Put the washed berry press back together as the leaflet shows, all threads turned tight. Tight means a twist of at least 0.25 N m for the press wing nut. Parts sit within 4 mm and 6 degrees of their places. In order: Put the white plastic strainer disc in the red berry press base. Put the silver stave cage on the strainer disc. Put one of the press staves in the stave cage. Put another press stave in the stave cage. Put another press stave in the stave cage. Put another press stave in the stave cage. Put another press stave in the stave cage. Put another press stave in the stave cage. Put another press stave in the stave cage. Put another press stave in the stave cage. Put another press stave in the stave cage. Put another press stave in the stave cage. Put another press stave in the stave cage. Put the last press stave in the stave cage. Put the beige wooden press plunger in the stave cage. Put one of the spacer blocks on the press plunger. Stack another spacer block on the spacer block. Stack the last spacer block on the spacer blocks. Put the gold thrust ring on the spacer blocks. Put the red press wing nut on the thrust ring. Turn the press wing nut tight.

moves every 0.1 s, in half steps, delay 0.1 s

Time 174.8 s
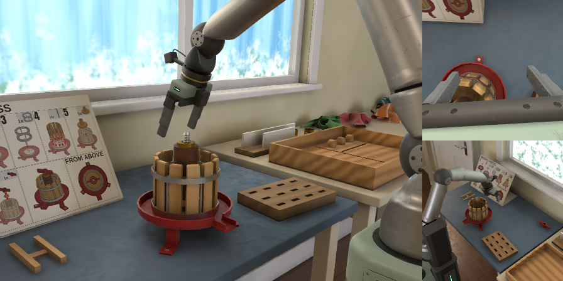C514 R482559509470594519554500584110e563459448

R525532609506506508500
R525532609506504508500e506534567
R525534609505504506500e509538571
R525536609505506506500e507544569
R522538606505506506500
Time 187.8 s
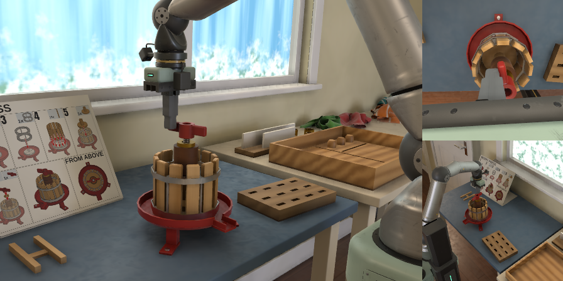C514 R480550481501600500565500576000e557460443

R560500536
R569500506
R566500477
R549500452
R528500436
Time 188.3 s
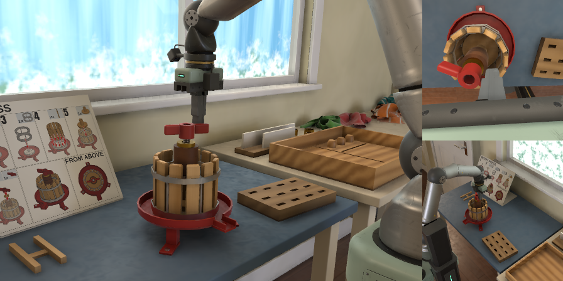C514 R496551483500600500565500576000e566456441

R506502441
R494502458
R492500478
R495500491
hold
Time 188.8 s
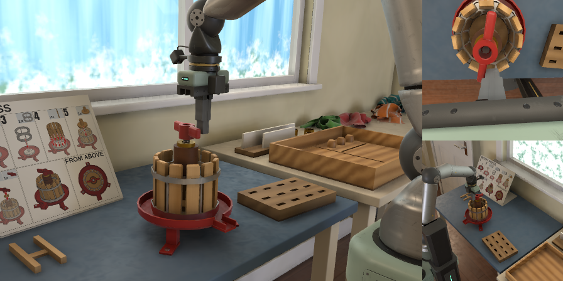C514 R498551472500600500565500576000e570454434

hold
R488500489
R474500480e491504508
R452500480
R437502489
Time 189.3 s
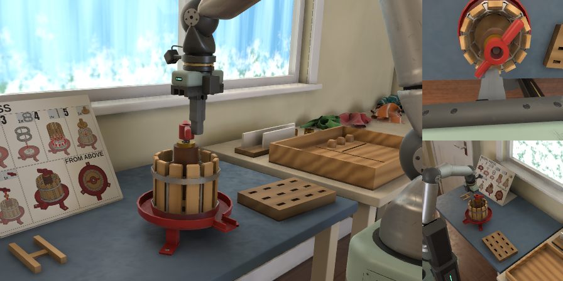C514 R493551469500600500565500576000e569454435

R433502513
R444502538
R466502559
R490502567
R522500565
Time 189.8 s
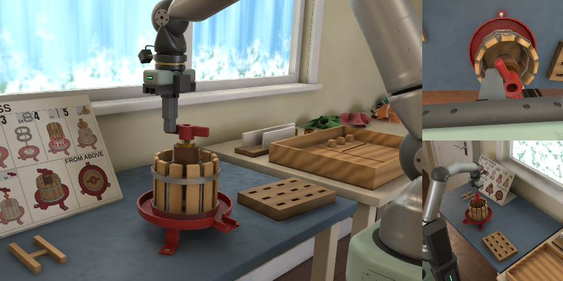C514 R480551478501600500565500576000e557460443

R546500553
R562500529
R569502503
R562502472
R548500451
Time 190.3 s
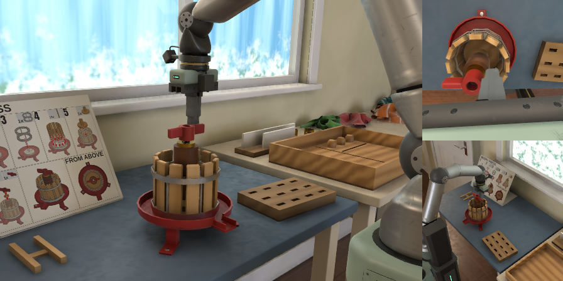C514 R494552486500600500565500576000e563458443

R521500437
R496500431
R468502441e495500494
R446502456
R432502486
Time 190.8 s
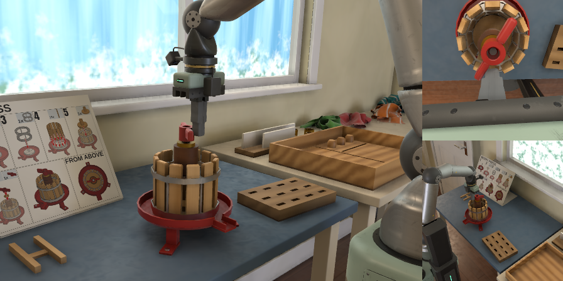C514 R494552470500600500565500576000e569454436

R431500510
R446502539
R464502558
R492502569
R519502567
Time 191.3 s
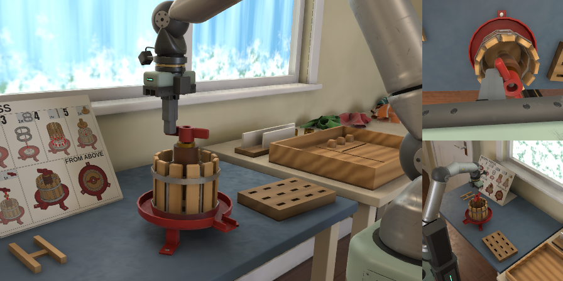C514 R480552477500600500565500576000e557460443

R545500551
R561500530
R568500501
R565500475
R548500451
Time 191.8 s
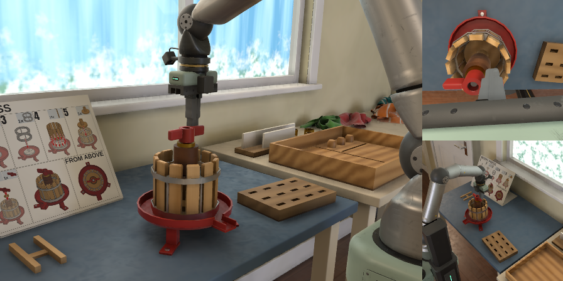C514 R493553485500600500565500576000e563458444

R525500436
R494502433
R469502440e495500494
R456502456
R455500477
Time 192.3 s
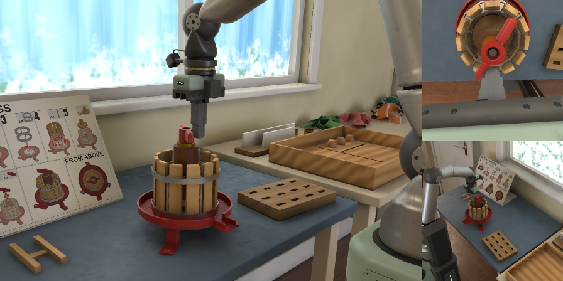C514 R494553470500600500565500576000e569454436

R460500492
R469502500
R477500503
R483500504
R487500506
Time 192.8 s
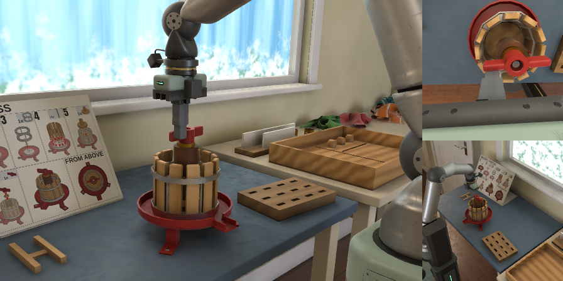C514 R486553468501600500565500576000e563457439

R486500509
R486500509
hold
hold
R503500503
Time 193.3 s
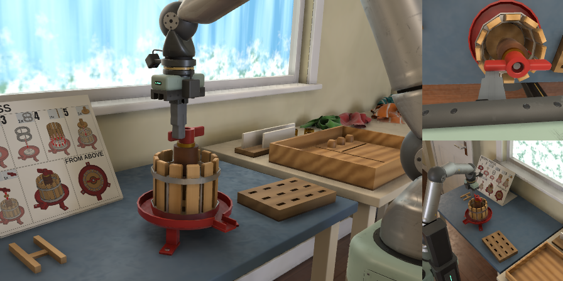C514 R485553468502600499565499576000e561458440

R514496499
R520482496
R517462496
R523446502
R538434508500500500540
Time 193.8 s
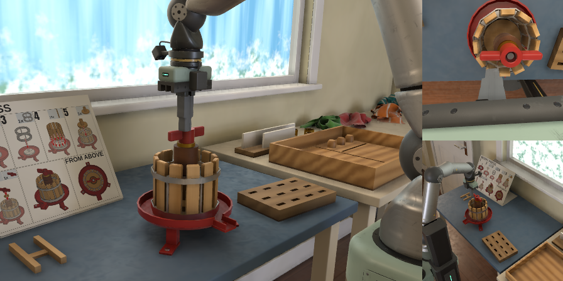C514 R489547468500600500565500576000e566455437

R563442513500500500540
R583456520500500500540
R595462521500500500540
R597462521499500498540
R596462522499500498531
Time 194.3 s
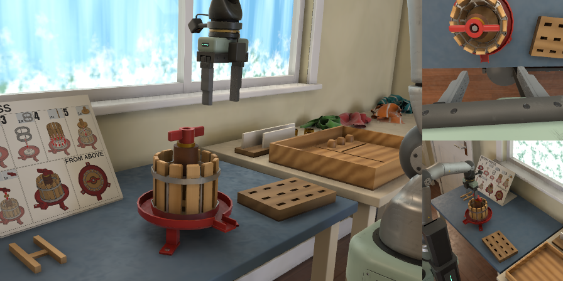C514 R510533473499600500565500576091e581450427

R590464522
R572472516
R549482512
R523490507
hold
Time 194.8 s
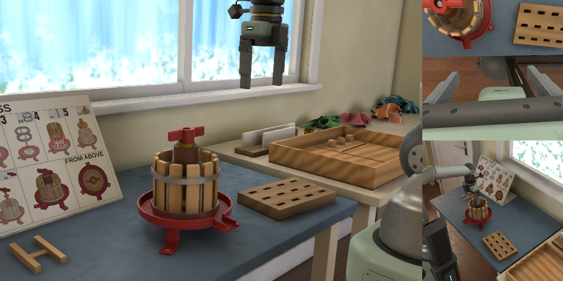C514 R529526477500600500565501576110e593449417

hold
hold
R500500500
hold
hold
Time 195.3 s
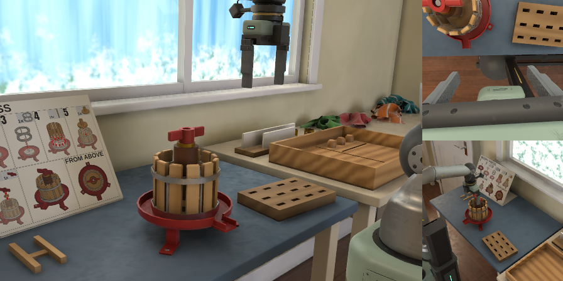C514 R529525478500600500565500576110e593449417

hold
hold
hold
hold
